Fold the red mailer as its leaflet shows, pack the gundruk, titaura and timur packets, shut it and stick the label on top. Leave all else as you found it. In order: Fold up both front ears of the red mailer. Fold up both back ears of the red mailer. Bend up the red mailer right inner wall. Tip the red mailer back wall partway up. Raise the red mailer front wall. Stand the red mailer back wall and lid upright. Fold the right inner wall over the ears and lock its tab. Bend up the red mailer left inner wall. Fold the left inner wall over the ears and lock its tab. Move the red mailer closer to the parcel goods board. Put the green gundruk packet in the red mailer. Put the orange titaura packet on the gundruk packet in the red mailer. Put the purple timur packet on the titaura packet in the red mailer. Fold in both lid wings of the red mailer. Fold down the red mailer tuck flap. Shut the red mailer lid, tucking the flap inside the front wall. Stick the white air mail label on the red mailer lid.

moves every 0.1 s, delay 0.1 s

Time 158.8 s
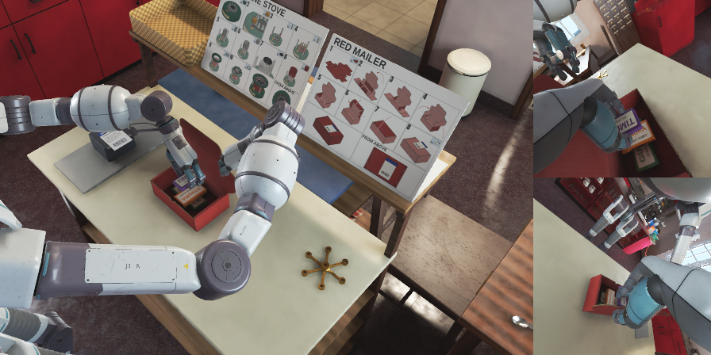C550 R472771481481591537409498459021t521529653i522587655m509555593e468730374 L430799497501600499429502570045t521475653i529410654m506409654e301750519

L496534501
L498530501t500492499i500505500m500502500e498508495
L498523501t500497500i500502500m500501500
L499514500t500501500i500499500m500499500
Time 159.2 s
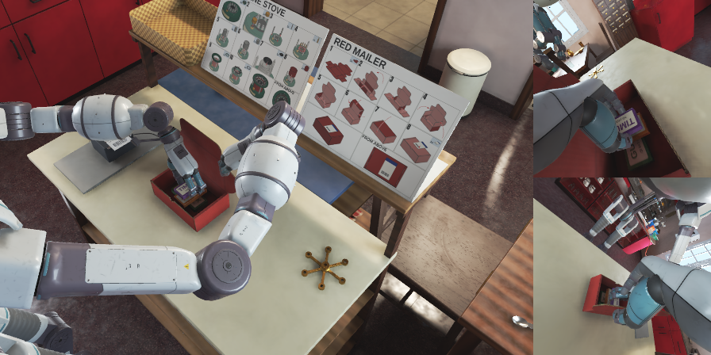C550 R472771481481591537409498459021t521529653i522587655m509555593e468730374 L429813498501600498429502570046t521475653i529409655m506408654e300754517

L500507500
L500503500t500501500i500499500m500499500
Li500499500m500499500
Lt500503500i500497500m500497500
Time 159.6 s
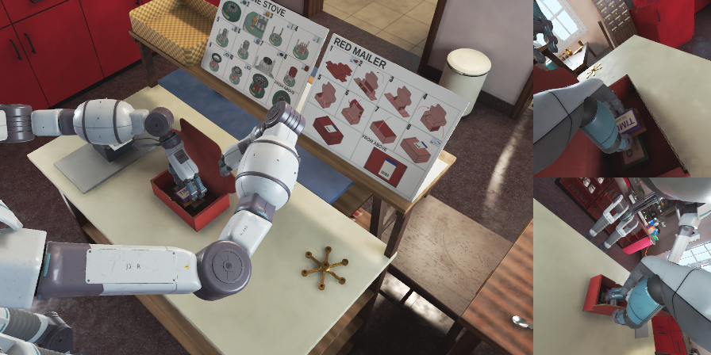C550 R472771481481591537409498459021t521529653i522587655m509555593e468730374 L429816498501600499429502570049t521477653i530408654m506407654e300755516

L500499500t500508500i500493500m500493500
L500495500t500509500i500492500m500492500
L500481500t500506500
L499466502t500495500i500503500m500503500
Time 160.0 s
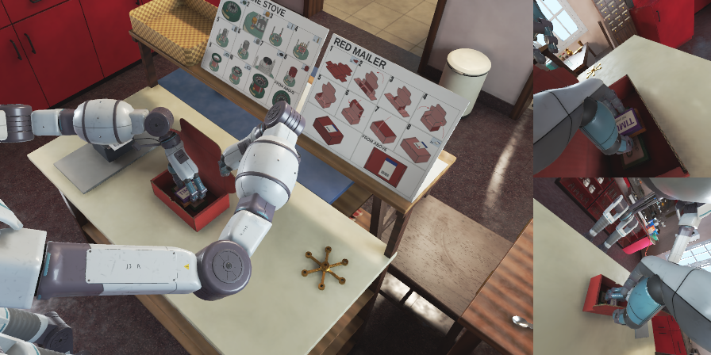C550 R472771481481591537409498459021t521529653i522587655m509555593e468730374 L429814498501600499429502570064t521484653i530401654m506400654e300754517

L496460509501501501500t501490500i500508500m500508500
L490463517501503501500t500487500i500511500m500511500
L484467524500505501500t500499500i500501500m501500500
L478472527500508501500t500496499i500502500m500501500
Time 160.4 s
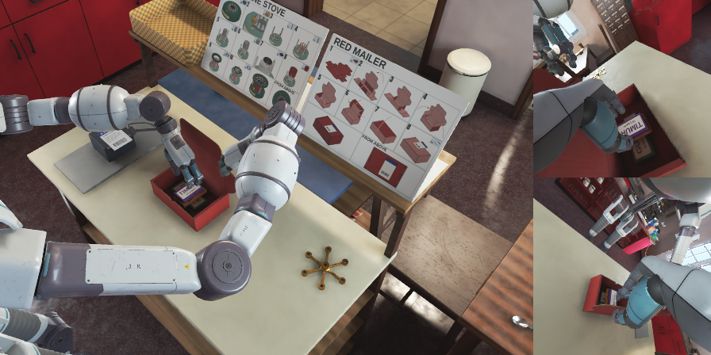C550 R472771481481591537409498459021t521529653i522587655m509555593e468730374 L425797503501600500431500572046t521475654i530409655m506408654e297747522

L475476527500511501500t500501500i500501500m500502500
L473478528500512501500t500496500i500505500m500505500e488481513
L473478529500513500500t500497500i500505500m500505500e488481512
L474478529500515499500t500498500i500501500m500501500e491483510
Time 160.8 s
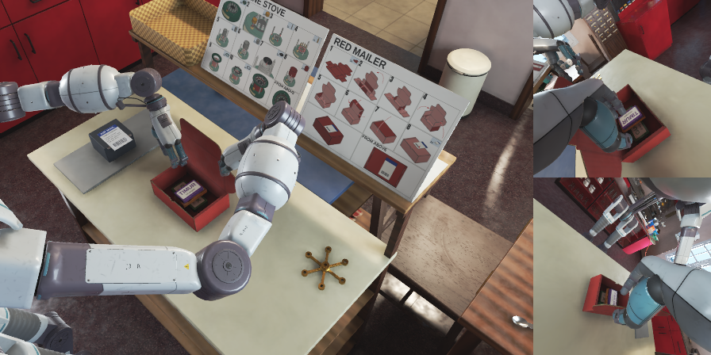C550 R472771481481591537409498459021t521529653i522587655m509555593e468730374 L413785516501600501446500584041t521473653i530412655m506410654e291739528

L480481527499518497500t500494499i500503499m500502499e497486508
L487484525499521495500t500501500i501500500m499500500
L493487521500522493500t500497500i500503500m500501500
L498489517500522492500t500501501i500499501
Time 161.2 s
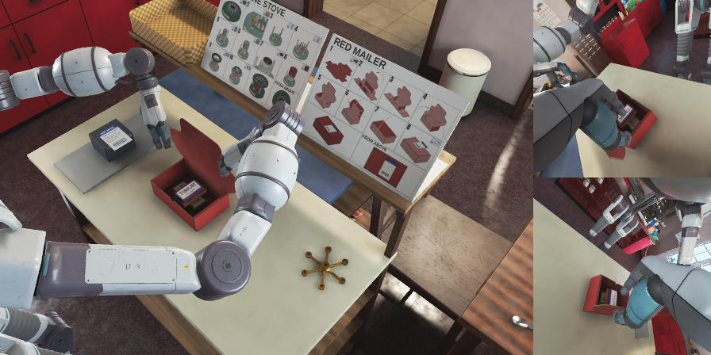C550 R472771481481591537409498459021t521529653i522587655m509555593e468730374 L406778527509600499473503596038t521471653i530413654m505411654e291734530

L502491515500522491500t500499500i500501500
L504493514500522490500t500501500i500499500m500501500
L505493513500521490500
L506494512500521491500
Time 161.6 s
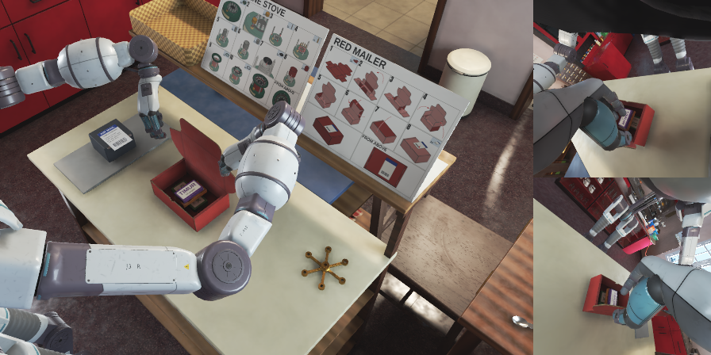C550 R472771481481591537409498459021t521529653i522587655m509555593e468730374 L407774532522597494502505600037t521470653i530414655m506412654e297732531

L506495512500521491500
L506495512500521490500
L506494512500521490500e517486503
L506494511500519491500e515479506
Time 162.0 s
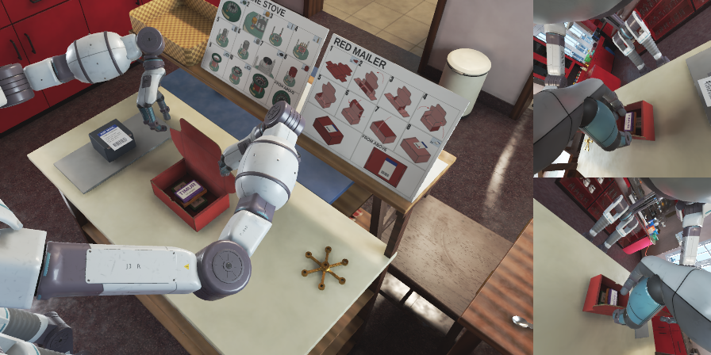C550 R472771481481591537409498459021t521529653i522587655m509555593e468730374 L411771538534592483538503592038t521471653i530413655m506413654e304729532

L504495507500512495500e509483505
L501500502
hold
hold
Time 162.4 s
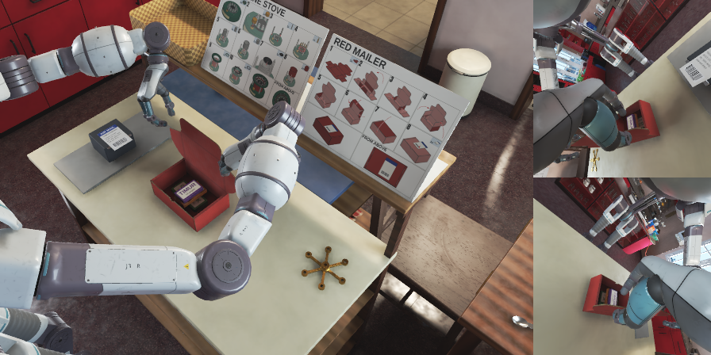C550 R472771481481591537409498459021t521529653i522587655m509555593e468730374 L412770540536591479548501588038t521471653i530413655m506413654e307725533

hold
hold
L499501500
hold
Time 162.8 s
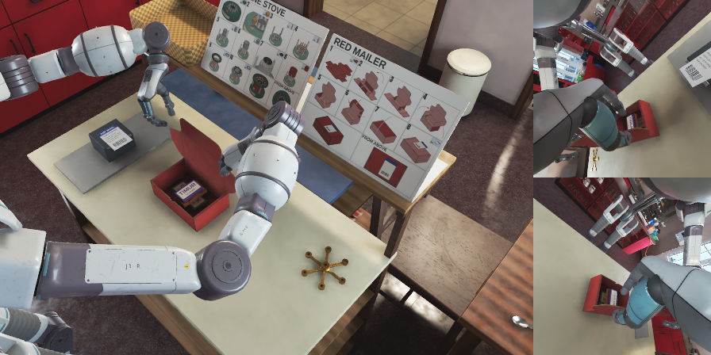C550 R472771481481591537409498459021t521529653i522587655m509555593e468730374 L412770540536591480548501588038t521471653i530413655m506413654e307725533

hold
hold
R497510502500501499500t500503500i500497500 L505511497t500496500i500503500m500503500
R494520505500502499500t500505500i500495500 L509521494t500495500i500505500m500504500
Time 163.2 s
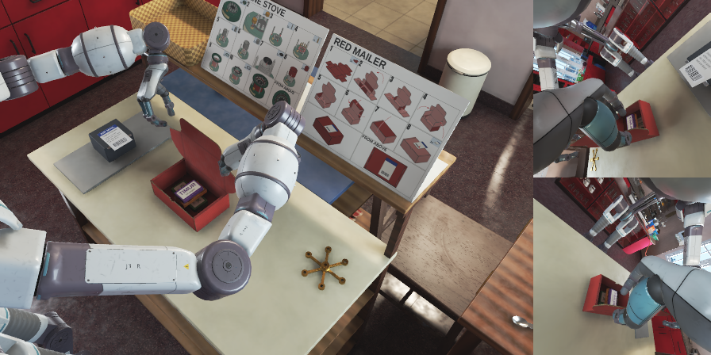C550 R471773482482591537408499460020t521530653i522586655m509555593e468731374 L413773539536591479548501588035t521469653i530414655m506414654e307725532

R493526506501503500500 L511526492m500504500
R495522506501503499500t501504499i501496499m500500499 L511522494t500496499m500501500
R497514503501501499500t500499500i500499500m500499500 L507515496t499500500m500501500
R497508502500499500500t500502500i500496500m500499500 L503508497t500497500i500504500m500504500
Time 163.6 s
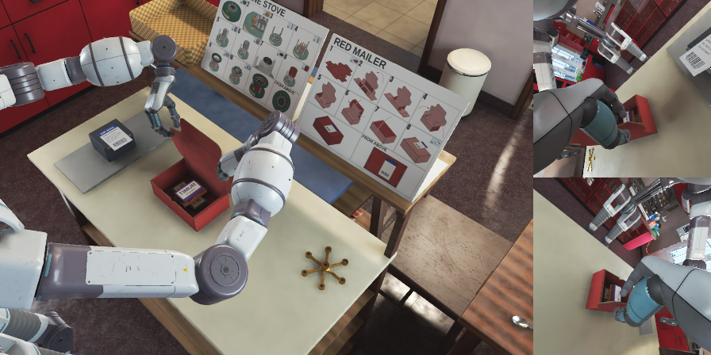C550 R469781484484591539407500462013t522535653i523581654m509554592e466735374 L416781537536591479548501588027t521465653i530418655m506417654e311729530

R498504501500498500500t500505501i501495501m500500501 L502504499500501499500t500495500i500507500m500507500
R499503502500497500500t500509500i500496500 L501504499500502500500t500491500i500507500m500510500
R500503501t500504500i501495500 Lt500496500i500505500m500505500
Rt500502500i500498500 Lt500497500i500505500m500505500
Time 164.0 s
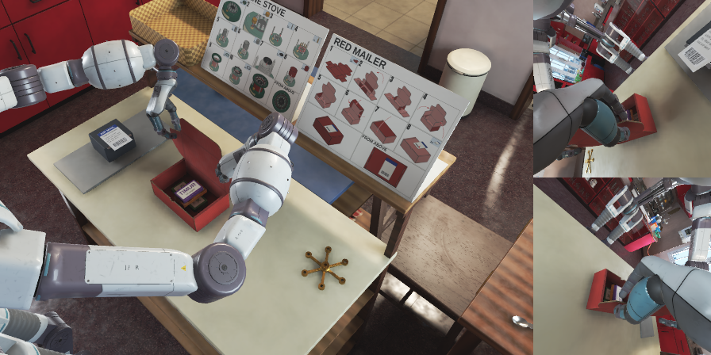C550 R469783484482591538409499459005t521541653i524577655m509554593e465736376 L417783536536591479549501587013t521459653i530425655m506426654e313730529

Rt500506498i501491498m500500498 Li500501500m500501500
Rt499500500i500499500m500500499 Lt501494498i500504498m500503499
Rt500503500i500497500 L500500500t501486496i500509497m500505498
Ri500499501m500500501 Lt502481493i500513495m500507497
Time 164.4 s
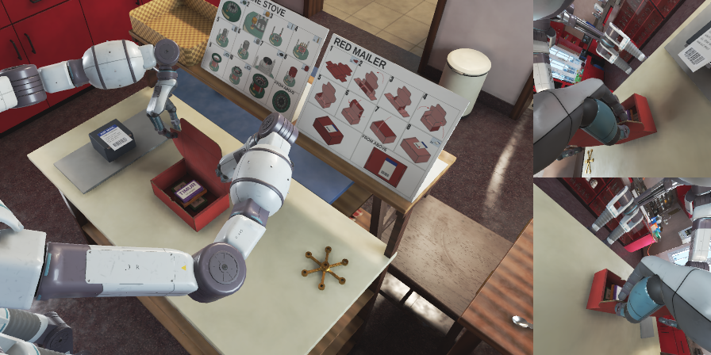C550 R469783484483591538409499459001t521542653i524573655m509554592e465736376 L417783536536591479549501587004t522454652i530431653m506428654e313730529

Rt500503500i500496500
Rt500499500i500496500 Lt501487495i499507497m501507497
Ri500495500
Ri500496500
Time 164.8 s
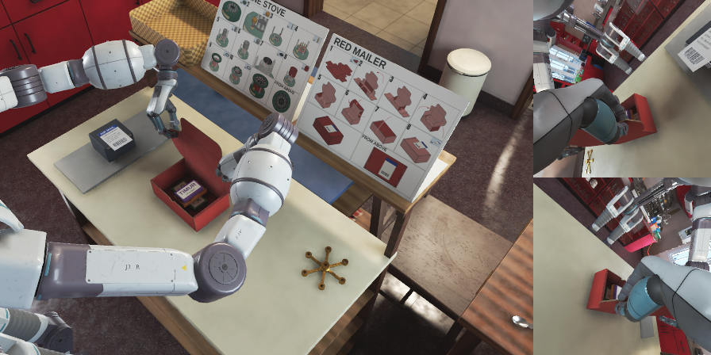C550 R469783484482591538409499459000t521543653i525568655m509554593e465736376 L417783536536591479550501587000t522451651i529433652m506429654e313730529

Rt501506499i501495498m500500499
Rt501514496i502489495m500500496
Rt500500501i500501500m499500500
Rt500505498i501493498m500500499
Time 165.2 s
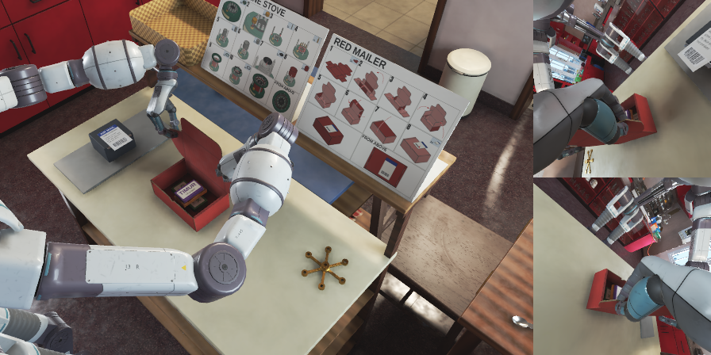C550 R469783484482591538409499459000t521545653i525565654m508554591e465736376 L417783536536591479550501587000t522451651i529433652m506429654e313730529

Rt502513496i503485495m500500497
Rt503519493i504480492
Rm500500496
Rt502519493i500482492m500500496
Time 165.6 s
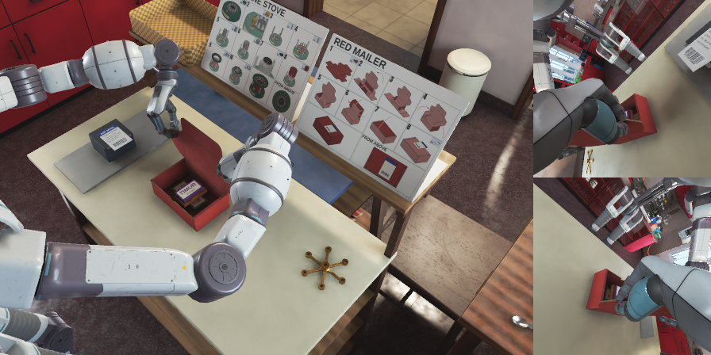C550 R469783484482591538409499459000t522546652i534560654m509554588e465736376 L417783536536591479550501587000t522451651i529433652m506429654e313730529

Rm500500496
R500500500t503519493m500500496
Rt505519493m500500496
hold
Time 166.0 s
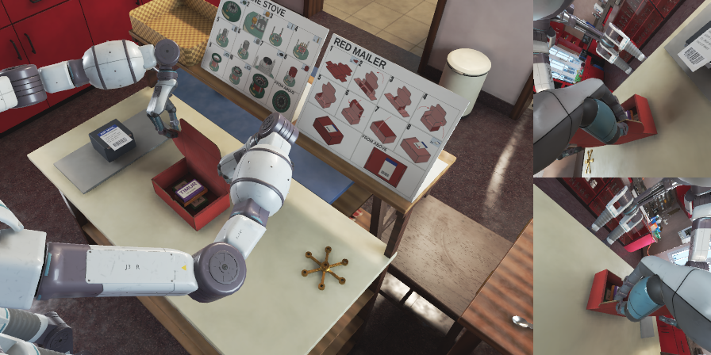C550 R469783484482591538409499460000t520546652i532561654m509555582e465736376 L417783536536591479550501587000t522451651i529433652m506429654e313730529

Rt506519493m500500497
hold
R499498500t507519493i497483492m500501498 L501499500
hold
hold
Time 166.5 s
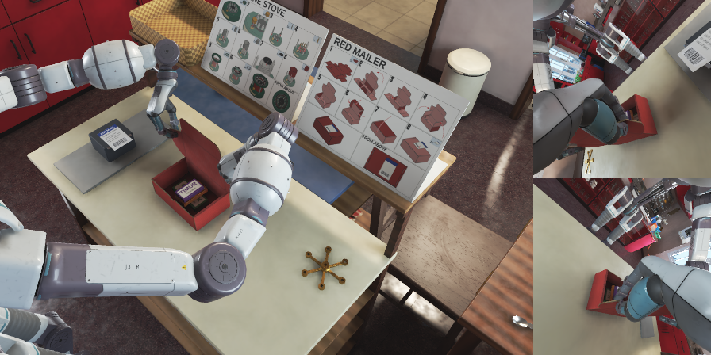C550 R469782484483591538409499460000t520546652i530561654m509555579e465735376 L417783536536591479550501587000t522451651i529433652m506429654e313730529

Rt508519493
hold
R499500500501502500500t509520493i499483493 L500500499500498500500
R496500498501512500500 L498500496500488499500e479504503
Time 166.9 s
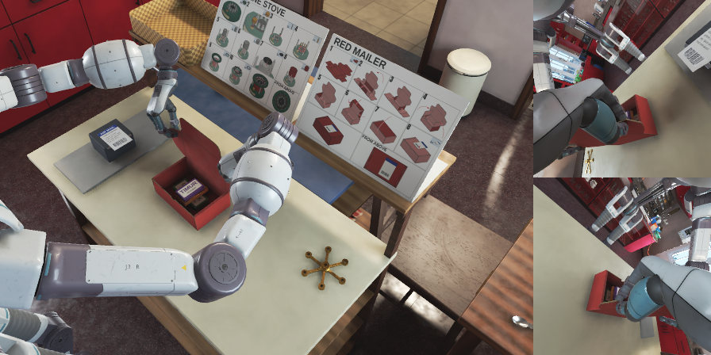C550 R468783484484591539407499463000t523546653i535560654m509556579e465736375 L417783536537591480547501588000t522451651i529433652m506429654e312730529

R493499496500522499500t509520493i497482492 L496500492501476499500
R491499494500527499500i493482490 L493499490501471500500
R489499495501528500500e499511458 L494498488500471500500
R488500497502528500500t510520493i498483492e498509460 L497499487499471499500
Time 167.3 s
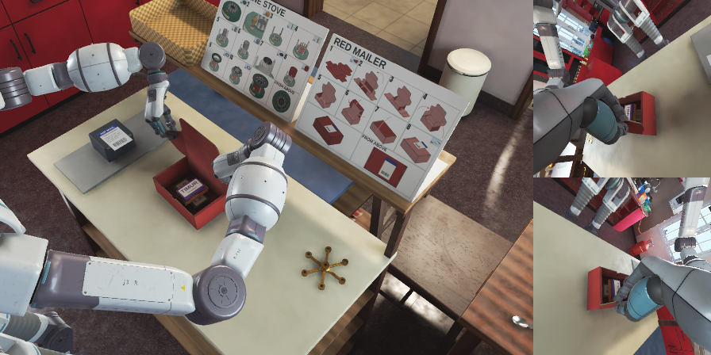C550 R465782482502591541400501502000t519545653i527560653m509556579e465740360 L415783532541591498506499600000t522451651i529434652m506429653e295734530

R487500498502528500500t513521492i500486494 L499501486499471499500
R485499500501527501500t514522492i502489495 L500500486500471499500
R483499501501527501500 L500500484500471499500e467504497
R482500503501528500500 L502500484500471499500e472502498
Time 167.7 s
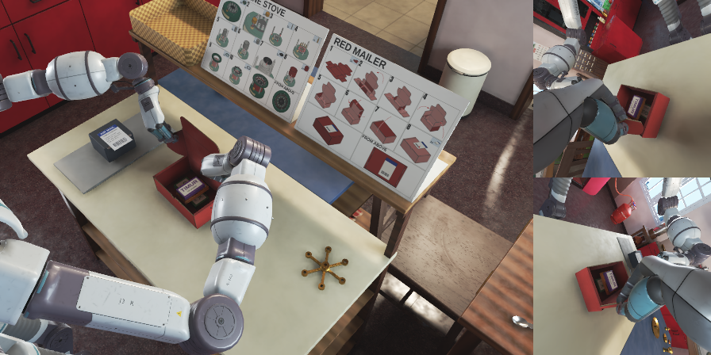C550 R460782482518591537410501543000t519545652i526561653m509556579e464743346 L415783527538591517463499593000t522451651i529433652m506431653e280737529

R482500504501528500500 L504500484500471499500
R482502506502527500500 L505502484499472499500
R483503506503526499500 L505502485500473498500t502487496i500509497m500503499
R481507499506521496500 L499507483503476495500
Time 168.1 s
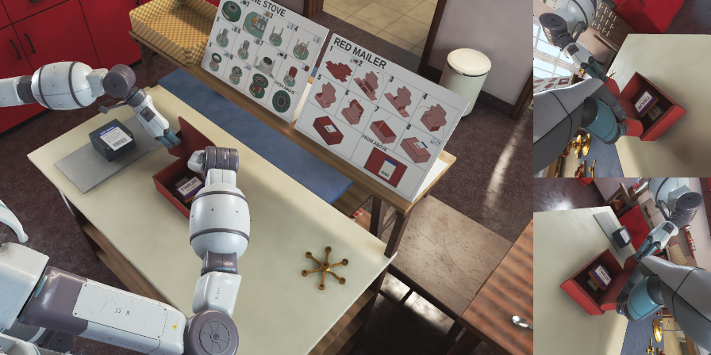C550 R453783484531591530431500572000t520545652i526561654m509556579e461748341 L417783522530591529431500573000t522451651i529433653m506432652e273739527

R479512490510514493500 L492511480506482491500
R480516484513505490500i502486494 L486515479509491488500t502486495i500510497m500504499
R482519482513498487500 L483519480512499486500
R484523484512495484500 L483523482514503487500
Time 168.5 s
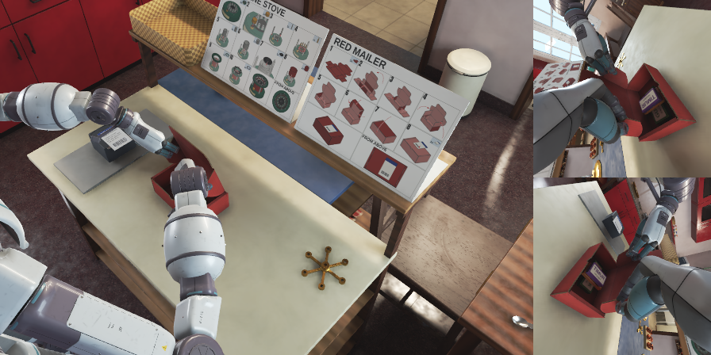C550 R445788479545580541438495579000t521545652i526562654m509556579e453755327 L413788514539580545421505561000t522451651i529433653m506433653e260747520

R487527486511494483500 L484527485515504488500t502484495i500511496
R489529488510495482500 L486530487517503488500
R490530489510497480500 L487532489519502487500
R492531491511498479500 L489534491520501488500e474535455
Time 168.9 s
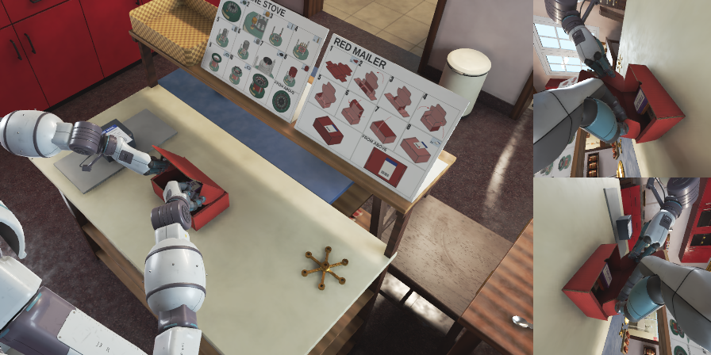C550 R440800474561555557432499573000t524545653i525562654m509556579e441762314 L407799508556555562424504565000t522451652i529433654m506433653e246758506

R494530492510499479500t507517494i502488495 L491533493520501489500t501487496i500509496m500502500e480533455
R498519494505499485500t502507498i501495498 L494522497515501494500t500495499i500504499m500501500e489517474
R501508495499499493500t499500500i500500499 L496510500507501501500t501500500i500499500m500500499e497500498
R504500499t498499500i500500499 L499502503t501500499m500500499
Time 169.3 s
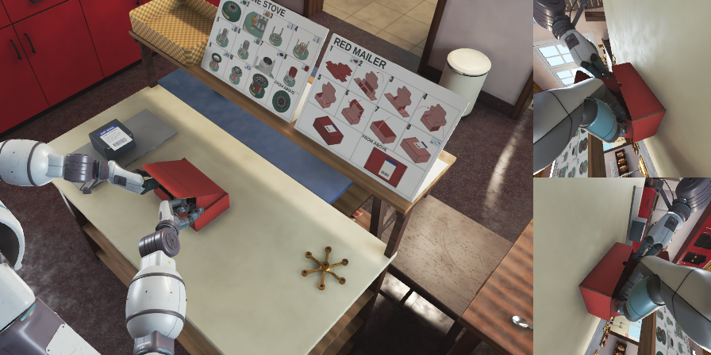C550 R439804471568540562431506572000t524544653i525565654m509556579e429770308 L405804507561540569426498567000t521453653i529432654m506432653e241764496

Rt499499500i500500499 Lt501500499m500500499
R501502499499500500500t500499500 Lt501500500i500499500m500499500
R500500499t500497500i500501500 Lt501502500i500497500m500498500
Rt500494500i499508500m500500502 Lt500507500i500491500m500493500
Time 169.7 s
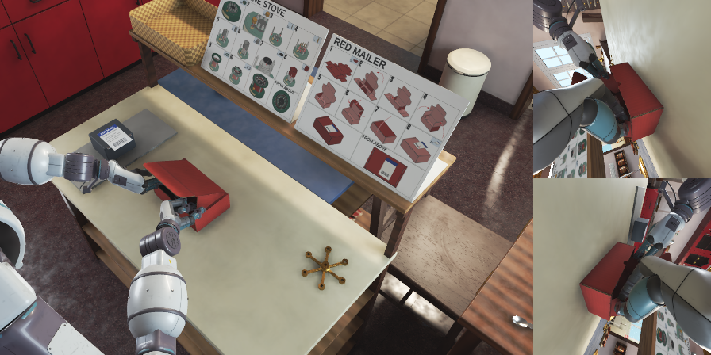C550 R439805471568540562430507572000t523543653i525566654m509556579e430769308 L405805507560541569426497567003t522454652i529430654m506430653e241764497

Rt499490500i498515500m500500505 Lt500509501i500490501m500489501
Rt499491500i498516500m500499505 Lt499508501i501492501
Rt499495500i499510501m500499509 Lm500495501
Rt499499500i499503501m500500505
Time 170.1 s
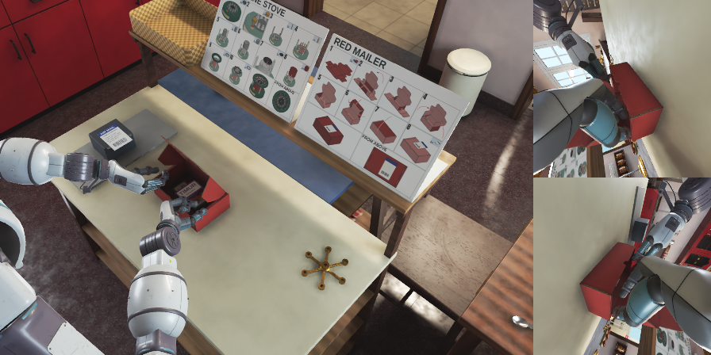C550 R439805471568541562430507572015t522533653i523582654m509554587e430769308 L405805507560541569426497567022t522463653i530420655m506420654e241764497

Ri500500501m500502505
Rt500501500m500500503 Lt500501500
Rm500500503
hold
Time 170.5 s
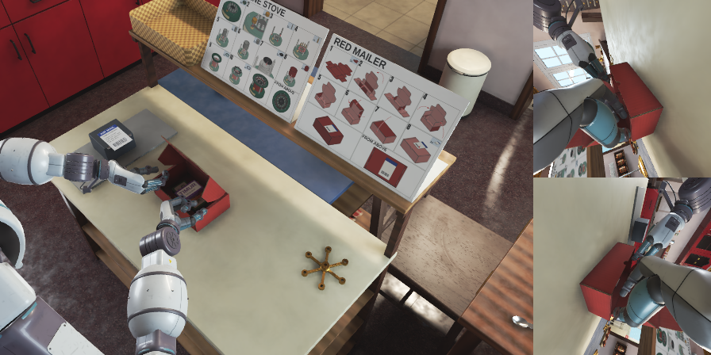C550 R439805471568541562430507572014t522534653i523582655m509555591e430769308 L405805507560541569426497567023t521464653i530420655m506420654e241764497

Rm500500502
R499500499 L498500499
R493498490 L491498493
R485496480 L482495486
R480494474 L476493482
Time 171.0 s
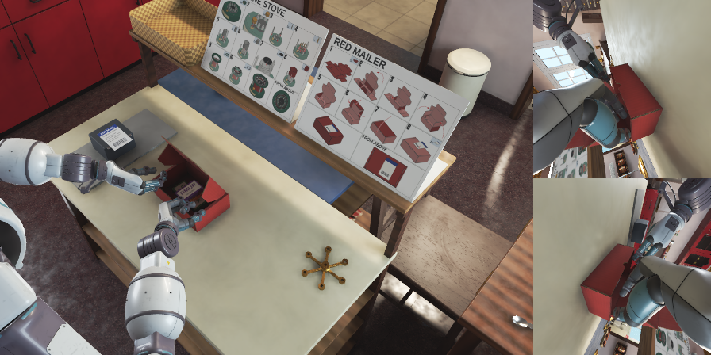C550 R436804467567541562430507571014t522534653i523582655m509555593e428768304 L401804504560541569426497567023t521464653i530420655m506420654e237763495

R481494474500500500500t500498501i500502500 L476491482500500500500t500502500i500498499m500499500
R494494478496501505500t500495501i499505500 L482489491495497502500t500505500i500495499m500495500
R509495484491501511500t500492500i499508499 L490485503488493504500t500508500i500492500m500492500
R518495487489501515500t500490500i499509500 L494484509484492505500t500508500i500492500m500492500
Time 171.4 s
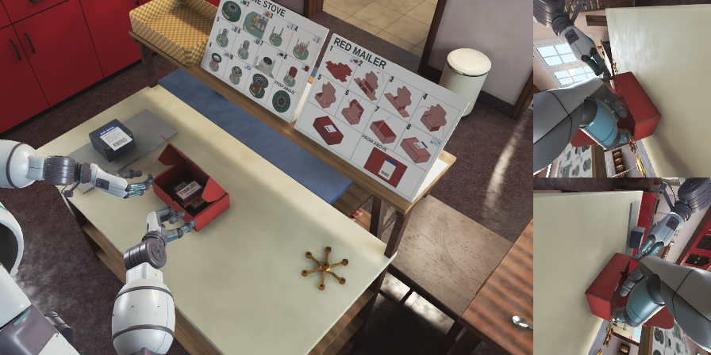C550 R433801457565549558430506572021t521530654i523586655m509555593e432761297 L392799500556548568423501563032t521468653i530416654m506416654e231760494

R520496487489501516500i499507500 L494485509483491506500
R518495487489501516500t500496500e537462503 L493483508484491505500i500498500
R518494488488501516500 L492481507484491505500
R520495491488501516500 L493481507484491504500
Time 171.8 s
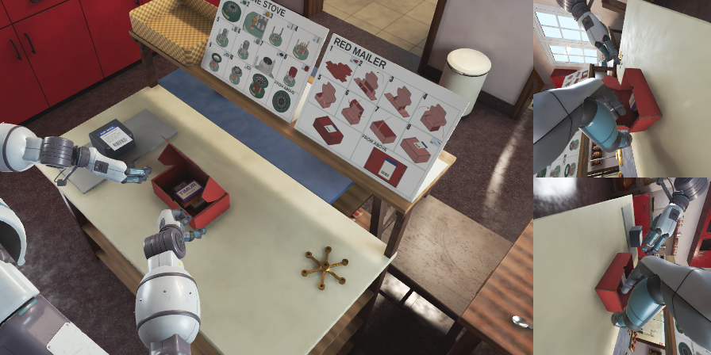C550 R440801451552572547431503572031t521523653i522593655m509555593e448745298 L389793503543568560415509551042t521473653i530411654m506411654e231754501

R525496496488501515500 L496481508484491503500
R529497502488501515500 L498481508484490502500
R532497508488500515500 L499479507485489502500
R537498518487500515500 L500478506486488501500
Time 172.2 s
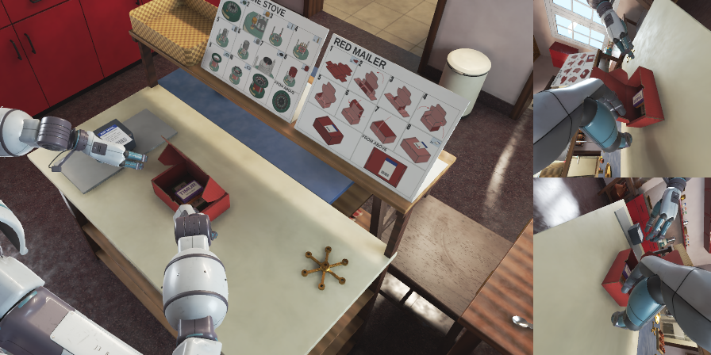C550 R453800451532590530431501573031t521523653i522593655m509555593e459735305 L387784506531583546407517532042t521473653i530411654m506411654e233751505

R542500527487499515500 L502477505486487499500
R544501534488499514500 L504477505486487498500
R543502538488499513500 L506476505488487498500
R540505541488500513500 L507475503489486497500
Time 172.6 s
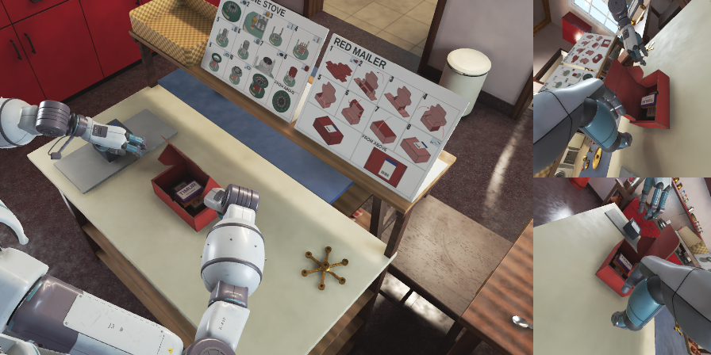C550 R469801463514598515430500571031t521523653i522593655m509555593e464739330 L388775507526590535403523512042t521473653i530411654m506411654e238754505

R535509544488500512500 L508475502489485496500
R522514548488501511500 L510476501489485495500
R508516551489502510500 L513477500490485495500
R491515549492502506500 L516478497492484495500
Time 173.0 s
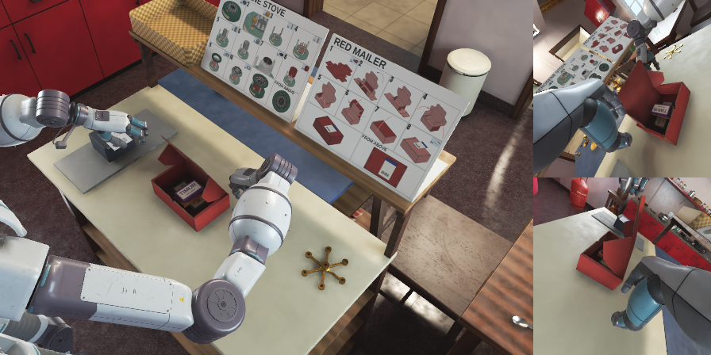C550 R477807486494600496431499572031t521523653i522593655m509555593e464742365 L393763507525594524406530482042t521473653i530411654m506411654e247762502

R477513545495501503500 L518479495493484495500
R468510541e488504538 L522482490494483494500
R462507538e489504529 L528485487495483494500
R460505536 L534489483497483494500
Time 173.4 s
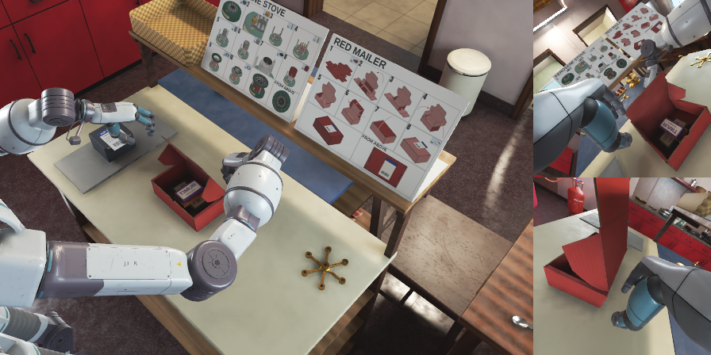C550 R465811501492599493431500573031t521523653i522593655m509555593e458743384 L402756504527594522415534459042t521473653i530411654m506411654e268775495

R462505534 L540493481499482494500
R472504521 L543495478500482495500
R483501506 L542496477500483495500e563516468
R490499497 L528497483501489496500
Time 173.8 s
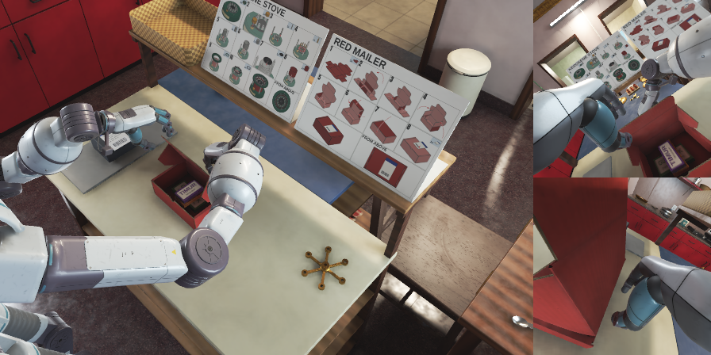C550 R451812510493599493431500573031t521523653i522593655m509555593e454746390 L422753495529592527434540436042t521473653i530411654m506410654e296784481

R490500495 L511499492
R488500497
R487500498
hold
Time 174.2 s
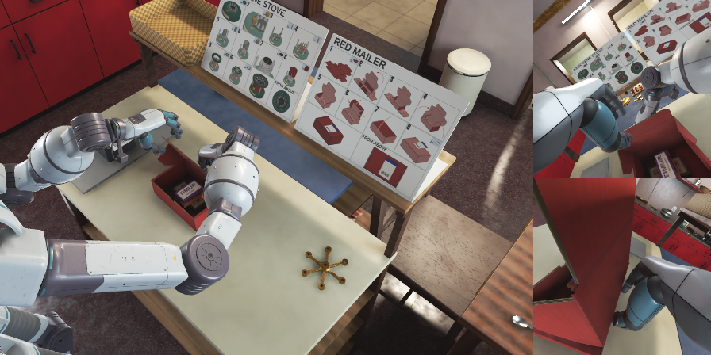C550 R447812509493600493431500573032t521522653i522593655m509555593e454747387 L422753494529591529435541436042t521473653i530411654m506410654e300785479

R499501499
hold
hold
Rt501500500 L501507502501500499500t500498500m500501500
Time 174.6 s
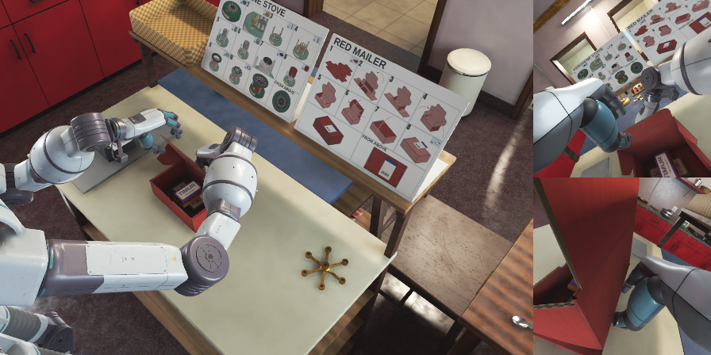C550 R447812509493600493431500573031t521523653i522593655m509555593e454748387 L423753494529591529435541436042t521473653i530411654m506410654e300785479

L502514503502500498500t500495500i500504500m500504500
L502518503502500498500i500507500m500507500
L502516503502500498500t500496500i500509500m500509500
L503516504502501498500t500496500i500504500m500504500
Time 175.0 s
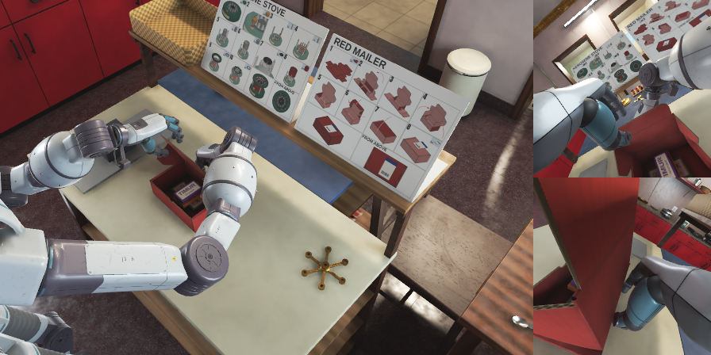C550 R447812509493600493431500573031t521522653i522593655m509555593e454748387 L424760496532589532436545438029t522468653i530419654m506418654e294787477

L503516503503501497500t500495500i500504500m500504500
L499514500505500494500t500493500i500504500m500504500
Rt502501500 L496511496508500491500t500491500
L494510494510500490500t500496500i500504500m500504500e468505489
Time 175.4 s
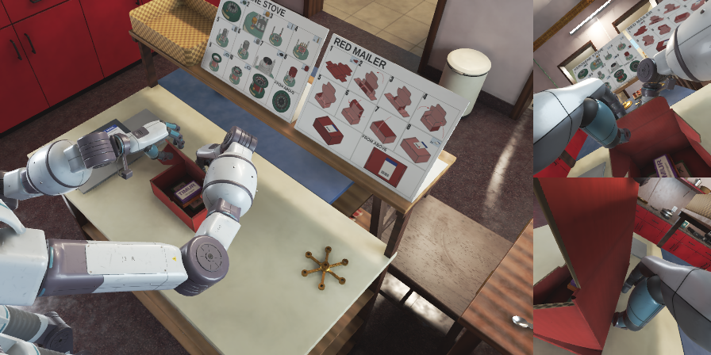C550 R447812509493599493431500573031t521522653i522593655m509555593e454748387 L424765496539584538440554441019t522461653i530422655m506422654e285789474

L494509495509500490500t500496500i500499500m500499500
Rt499500500 L496506497506500494500t500501500i500501500m499500500
L499503499502500498500t500495499i500504499m500501500
R500500500 Lt501489496i500509497m500505498
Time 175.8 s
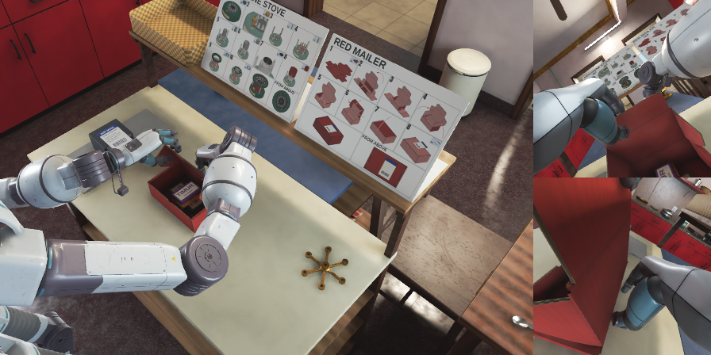C550 R447812509493600493431500573031t522523653i522593655m509555593e454748387 L423767495546576545445564447014t522457653i530423654m506423654e278790470

Lt501487496i500509497
Lt501487495i499510497m500505498
Lt501491497i499508498
Lt501491497i500508497m500503499
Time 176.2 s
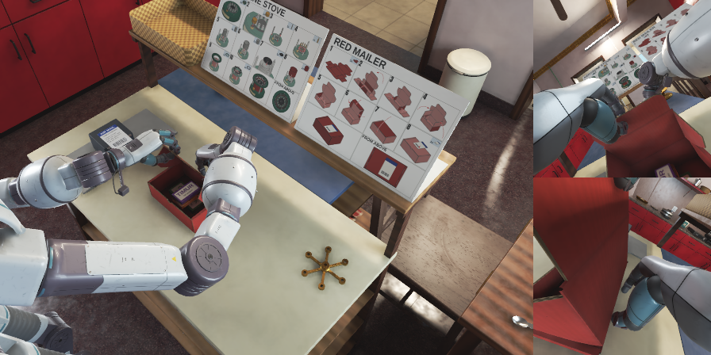C550 R447812509493600493431500573031t521523653i522593655m509555593e454748387 L423767495546577545445564447000t523448650i529429653m506428652e278790470

Lt501491497i500509497m500503499
Lt501490497
hold
Li500510497m500503500
Lt501490496
L499500499501500499500i500511496m500504499
L497503498507499493500t501489496
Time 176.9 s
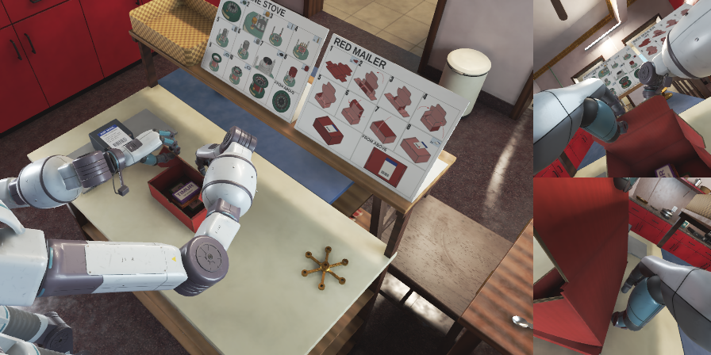C550 R447812509493600493431500573031t521523653i522593655m509555593e454748387 L423767495546576545446565447000t523447650i530429653m506429653e277790470

L494506496514499486500
L492509494517499484500e469507472
L493510494517498483500e474506473
L494511494517499483500e480504477
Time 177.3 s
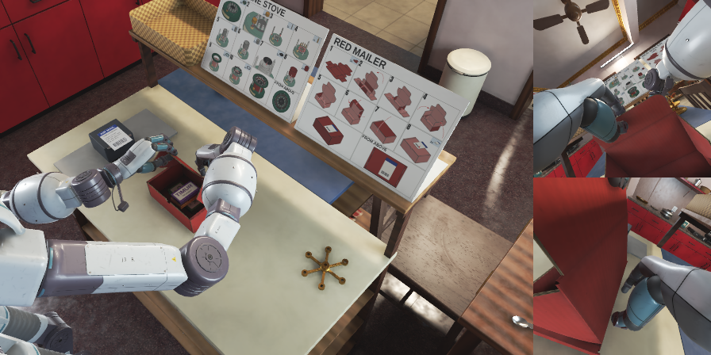C550 R447812509493600493431500573031t521523653i522593655m509555593e454748387 L421769494559552561464585462000t523447650i530429653m505428653e266793459

L495514493517499484500e485501487
L494517493517500484500i499512496m501506498e491498501
L493519492517500484500e497496512
L494524493515500485500e504496515
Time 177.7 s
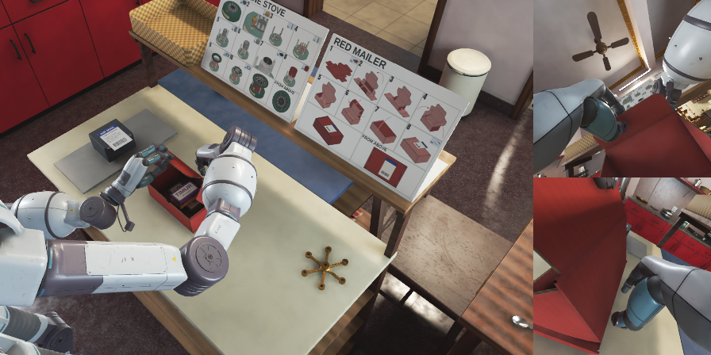C550 R447812509493599493431500573031t521523653i522593655m509555593e454748387 L418773491567520571486598485000t523446650i530428654m506427654e262792458

L497527495514501487500e510497514
L500528498508501493500m500506497
L502527500t500492497i500510497m500505498
L501518497499500501500t500496499i500504499m500502500
